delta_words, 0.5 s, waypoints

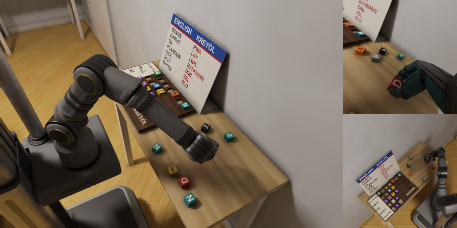R 104 673 498, -24 95 21, 82 8 57, 26, tips 13 20 105, 18 58 105, 3 59 105. Base. Camera 755, 0 69 72, 100 0 0

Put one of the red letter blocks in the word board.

R left 47 up 6 away 178 tipnear 7 cw 30 tipleft 11 close 15t501512497i499492498m500496499 B500500500
